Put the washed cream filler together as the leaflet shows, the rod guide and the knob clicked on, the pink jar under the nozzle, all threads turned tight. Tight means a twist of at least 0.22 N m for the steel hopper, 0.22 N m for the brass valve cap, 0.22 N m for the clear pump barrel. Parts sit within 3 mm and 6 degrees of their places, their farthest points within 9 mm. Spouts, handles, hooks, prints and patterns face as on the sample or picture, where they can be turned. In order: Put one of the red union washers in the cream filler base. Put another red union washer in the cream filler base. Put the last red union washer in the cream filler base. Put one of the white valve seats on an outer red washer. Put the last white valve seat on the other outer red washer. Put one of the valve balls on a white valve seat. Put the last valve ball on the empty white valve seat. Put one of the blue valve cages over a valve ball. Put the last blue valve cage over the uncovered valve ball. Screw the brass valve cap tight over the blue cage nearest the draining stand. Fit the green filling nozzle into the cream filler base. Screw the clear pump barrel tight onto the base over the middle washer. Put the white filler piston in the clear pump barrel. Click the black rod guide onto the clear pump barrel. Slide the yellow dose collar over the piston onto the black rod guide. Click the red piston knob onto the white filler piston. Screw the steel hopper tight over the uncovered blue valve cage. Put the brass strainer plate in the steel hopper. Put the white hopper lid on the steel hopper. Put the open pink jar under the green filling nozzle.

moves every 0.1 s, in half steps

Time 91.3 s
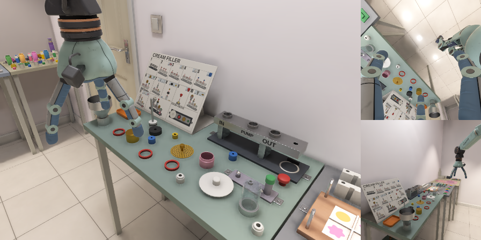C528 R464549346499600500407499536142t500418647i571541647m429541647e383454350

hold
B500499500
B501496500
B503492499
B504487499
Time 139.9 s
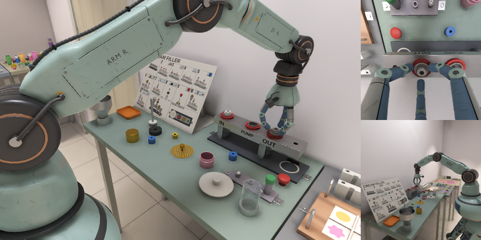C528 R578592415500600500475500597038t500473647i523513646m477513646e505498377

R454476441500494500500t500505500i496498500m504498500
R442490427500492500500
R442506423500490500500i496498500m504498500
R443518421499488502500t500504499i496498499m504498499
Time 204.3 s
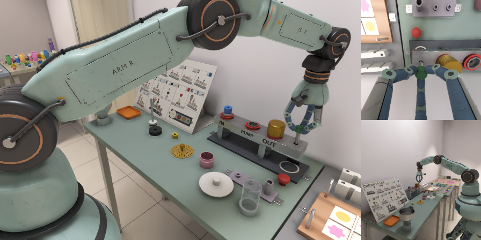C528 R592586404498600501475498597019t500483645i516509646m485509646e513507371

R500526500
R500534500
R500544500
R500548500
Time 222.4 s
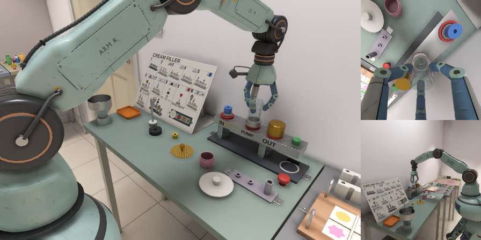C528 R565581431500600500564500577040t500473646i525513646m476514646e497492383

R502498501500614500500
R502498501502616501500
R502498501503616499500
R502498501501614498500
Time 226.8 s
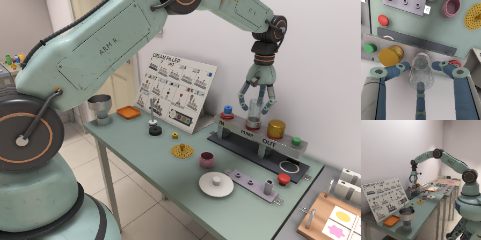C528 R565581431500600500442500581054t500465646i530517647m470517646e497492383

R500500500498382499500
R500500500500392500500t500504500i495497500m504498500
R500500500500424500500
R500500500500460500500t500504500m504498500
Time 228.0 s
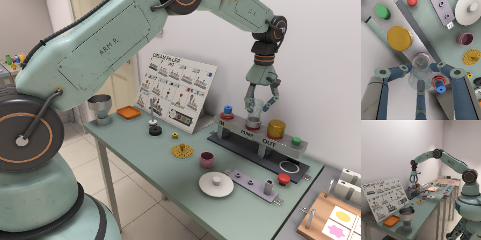C528 R565581431500600500411500545040t500472646i525515646m476514646e497492384

R501498498502616501500m527485485
R500498500502616501500
R500498500500616500500
R500498500500614500500
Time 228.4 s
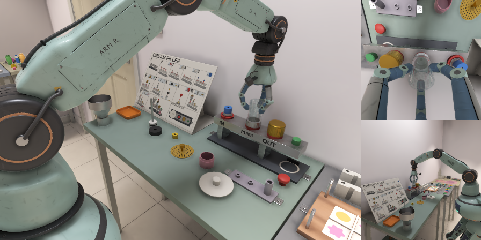C528 R565581431500600500477500597040t500472646i525515646m476514646e497493384

R500498500502614501500
R500498500502614501500
R500498500500616500500
R500498500501616498500
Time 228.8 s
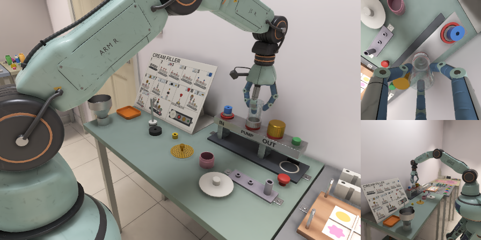C528 R565581431499600500559501581040t500472646i525514646m476514646e497493383

R499498502501614498500
R499498502502614501500
R501498503502616501500
R502498501503618499500
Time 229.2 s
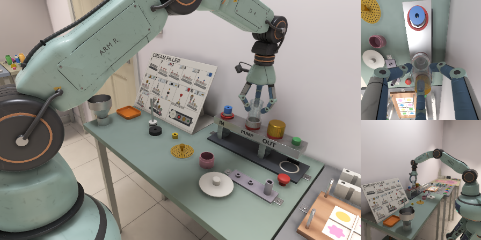C528 R565581431499600500600501508040t500472646i525514646m476513646e497492383

R499498502501616498500
R501498503500618500500t500522490i471484484
R501498503502614501500
R502498501503616499500
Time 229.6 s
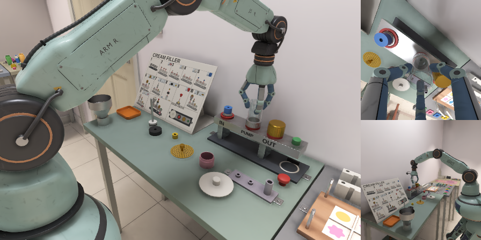C528 R565581431499600500571501430040t500472646i524515646m475513646e497492383

R502498501501610498500
R502498501500584500500
R502498501500554500500
R502498501500540500500
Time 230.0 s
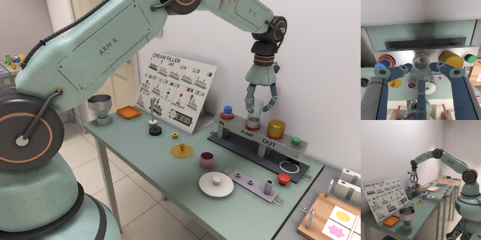C528 R565581431500600500517500401040t500472645i525513646m477515646e497492384

R502498501501536498500m526482485
R502498501501534498500
R502498501500534500500i469486484
R504498502500526500500
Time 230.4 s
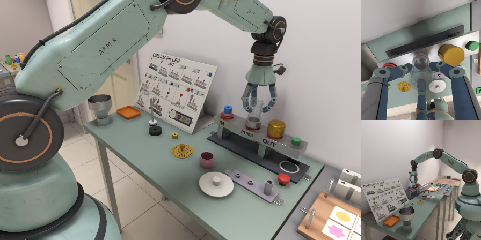C528 R565581431500600500491500400040t500472645i526512646m478516646e497492384

R502498501500518500500i468488484m524480485
R503498499500512500500
R500500500500496500500i467489483m523478484
hold
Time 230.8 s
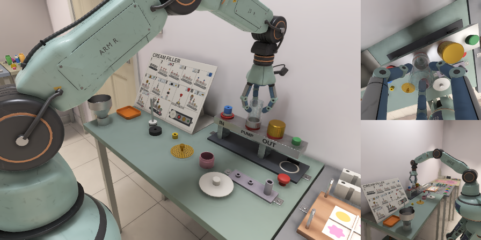C528 R565581431500600500485500401040t500473645i526512646m478516646e497492384

hold
Ri467489483m524478484
hold
Rt500511496i483494494m513489494
R500498500t500501500i500499500m501500500
Rt500498500i502501500m498501500
R500498500t500496500i503502500m497502500
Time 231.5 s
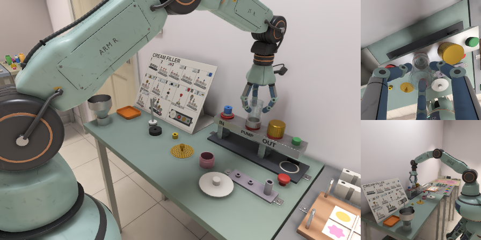C528 R565581431500600500487500401044t500471646i528513647m476517646e497492384

R500492500t500494500i504504500m494502500
R500482500t500493501i504505500m493501500
R500462500500494500500t500496501i503503500
R497436501500486500500i501502500
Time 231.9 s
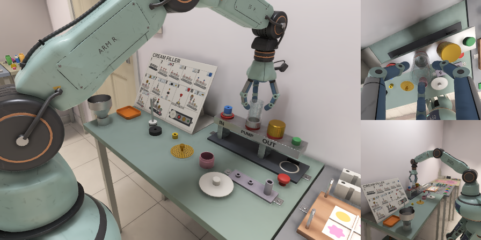C528 R565577432500600500488500401056t500464646i532518647m469519646e496491383

R484420506500476500500t500512500i489494500m509493500
R462416516500464500500i489494500m510494500
R440434528500456500500t500512500i489494500m510494500
R420462539497450501500t500505500m504498500
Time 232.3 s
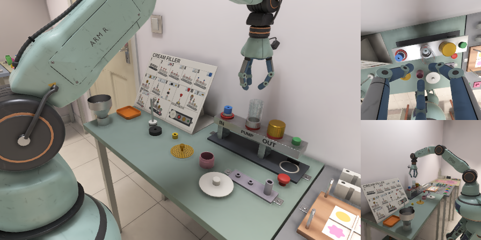C528 R557560435500600500513500401035t500476647i522513647m477513646e489483382

R411488544497446501500t500501500i499500499
R406504546500442500500t500506498i492496497m507496498
R404516546500438500500t500501500i499500500m502498500
R407520545499436502500t500506498i492496497m507496497
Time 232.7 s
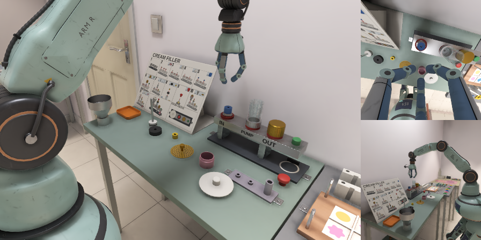C528 R538560444501600500553499415024t500480646i517510645m482510646e478476384

R406524546499432502500t500498501i502501501m499501501
R408528547500432500500
R411528544502434501500
R412530543501434503500
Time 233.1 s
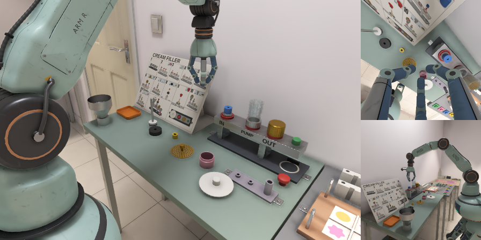C528 R518566454501600500588499452026t500479646i518510646m482511646e470474387

R409530544499434502500t500499500
R411532544500438500500
R411532544500440500500
R409534544500442500500
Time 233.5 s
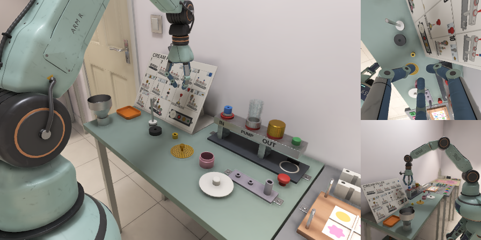C528 R498573464501600500600499498028t500478646i518511646m481511646e463474392

R411534544500446500500
R411536544499452502500
R416536542501458503500
R422536538502466501500
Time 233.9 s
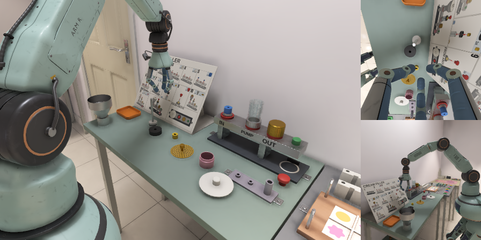C528 R479581473500600500594500535028t500478646i518511646m481511646e456478399

R440530528502478501500
R459526519
R481516509500498500500
hold
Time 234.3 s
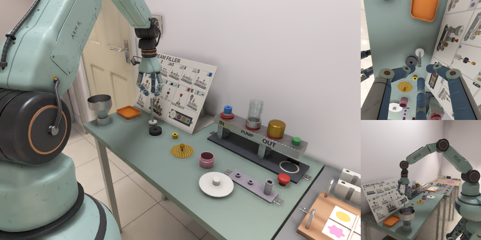C528 R469586478501600500590500544028t500478646i519511646m481511646e452481403

hold
hold
R496510498
R494520499
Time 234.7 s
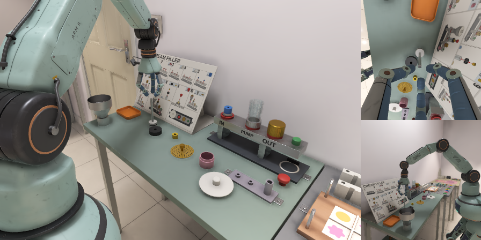C528 R469587478500600500590500544028t500478646i519511646m481511646e452481403

R494532499
R496538500t500505500i496498500m504497500
R498536499
R500526500t500505500i496498500m504497500
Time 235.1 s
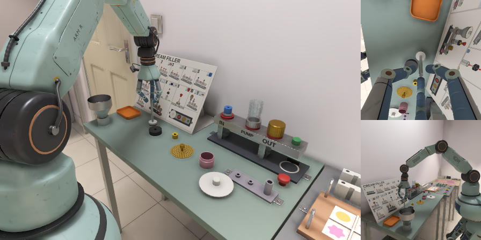C528 R468594477500600500590500544022t500481647i516510646m484510647e452484405

R500516500t500505500i496498500m504497500
Rt500505500i496498500m504498500
Rt500505500i496498500m505498500
Rt500505500i496497500m505498500
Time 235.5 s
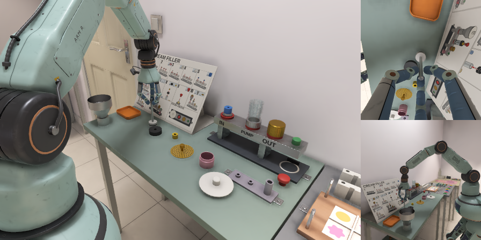C528 R468596478501600500590500544011t500487647i512507646m488507647e453485406

Rt500505500i496497500m505497500
Rt500503500i496497500m501499500
Rt500504498i495497497m506496496
Rt500510494i487493492m514492491
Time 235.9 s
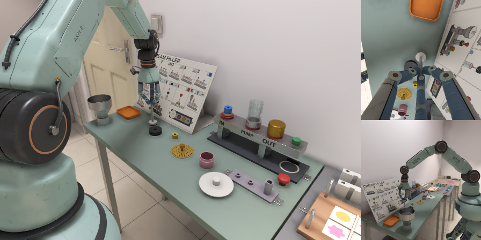C528 R468596477501600500590500544007t500490647i510506647m490506647e453485406

Rt500515491i482490487m520488486
Rt500512493i486492490m516491490
Rt500511494i486492491
hold
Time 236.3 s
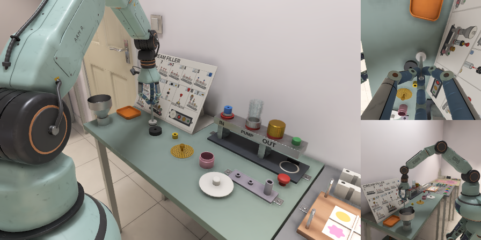C528 R468596477500600500590500544005t500491646i509505646m491506646e453485406

hold
R509488495
R519476491500498500500
R541460481500492500500
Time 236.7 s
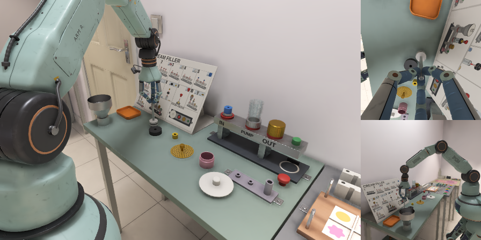C528 R470594477500600500589500545005t500491646i509505646m491506646e453484405

R561448470500486500500i485492490m516490489
R575442463499478502500t500513493i483491489m518489488
R580440461500470500500t500515491i481489487m520488486
R585442460498466499500i480489486m521488485
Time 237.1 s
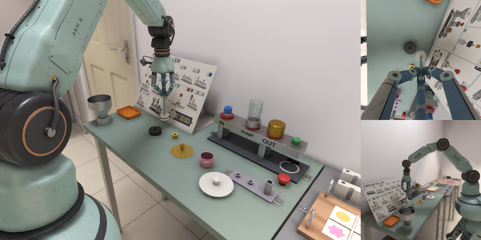C528 R485582469500600500581500558004t500491646i509505646m491506646e459477397

R585442459498462499500
R585444459498460499500t500515491
R585444459499458497500
R588446457498454499500
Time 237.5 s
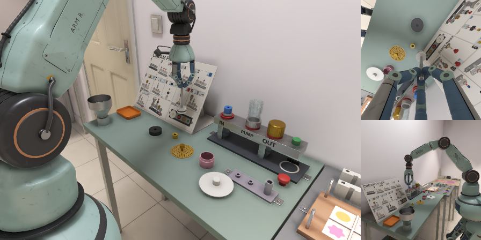C528 R503570461500600500561500579004t500491646i509505646m491506646e464473390

R588446457498452499500
R587448459498454499500
R588448457500454500500
R588450457500454500500
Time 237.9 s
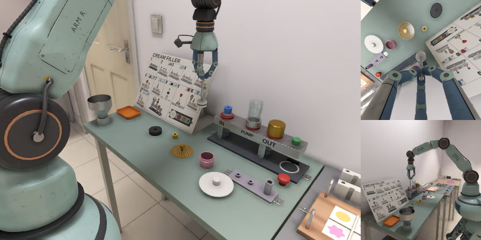C528 R523558452499600500530500595004t500491646i509505646m491506646e471473385

R588450457499456497500
R588452457499458497500
R588454457498460499500
R591456456498462499500
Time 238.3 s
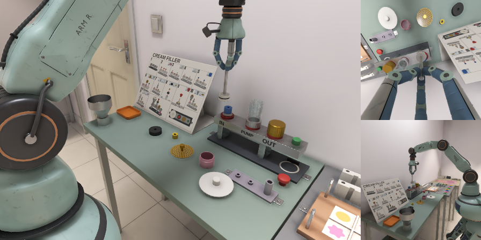C528 R542548442500600500499500600004t500491646i509505646m491506646e479476382

R591458456498466499500
R588464457501472498500
R582474461501478498500
R558490473498488499500
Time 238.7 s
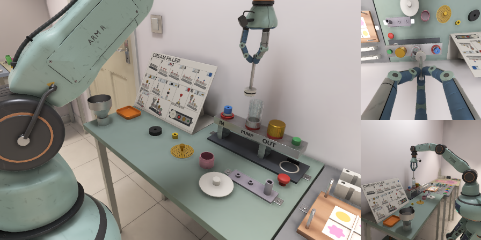C528 R561540433500600501477499597004t500491646i509505646m491506646e491484381

R533504484498496499500
R514506493
hold
hold
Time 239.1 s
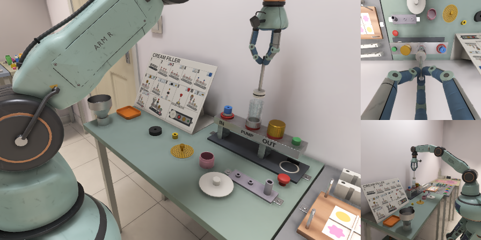C528 R565541431500600500475500597004t500491646i509505646m491506646e495487381

hold
R497512501503500499500
R496522498503500497500
R496524498503500497500
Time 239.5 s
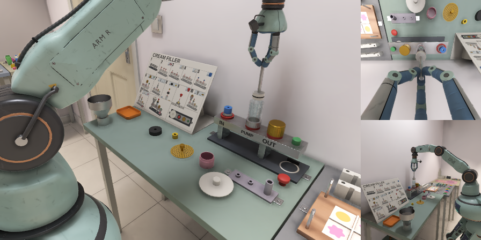C528 R565544431501600501475499597004t500491646i509505646m491506646e493485380

R496520498
R498522499
R500528500
R500538500
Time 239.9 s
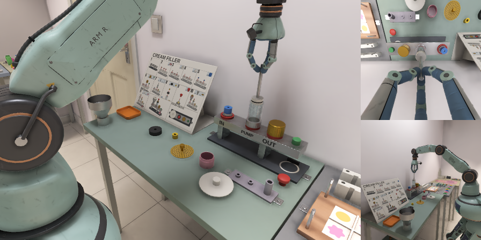C528 R564548431502600502475498597004t500491646i509505646m491506646e492484379

R502550501
R502558501m520487486
R500560500
R500556500
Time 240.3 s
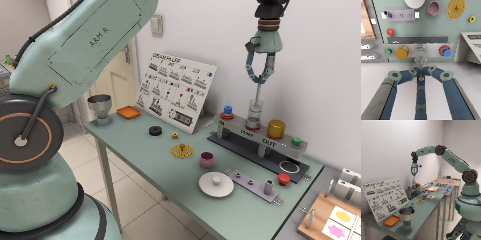C528 R564558431502600502475498597004t500491646i509505646m491505646e492484380

R502552501
R502544501
R500536500
R500530500
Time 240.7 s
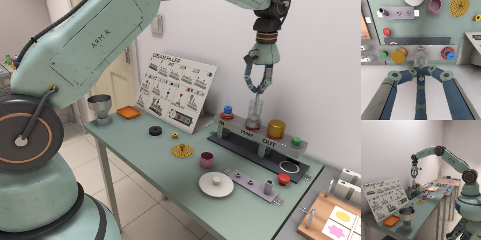C528 R564566431502600502475498597004t500491646i509505646m491505646e493486381

R502524501
hold
R500510500
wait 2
R500506500
R500502500
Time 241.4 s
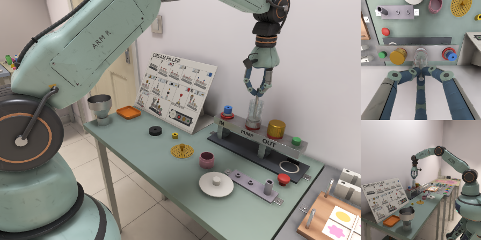C528 R565567431502600502475498597004t500491646i509505645m491505646e493486381

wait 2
Rt500508496i489495494m511494494
Rt500501500i499500500m501500500
Rt500498500i502501500m498501500
Rt500496500i503502500m497502500
Rt500491500i507504500m493504500
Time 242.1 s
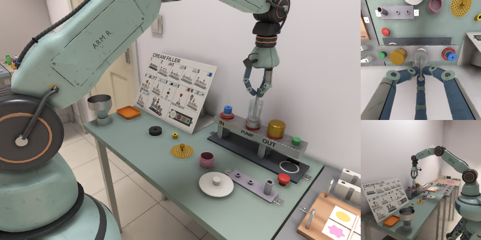C528 R565568431502600502475499597010t500488646i511507646m488507647e493486381

Rt500491500i508504500m493504499
Rt500494500i505503501m495503500
Rm498501500
R493496501
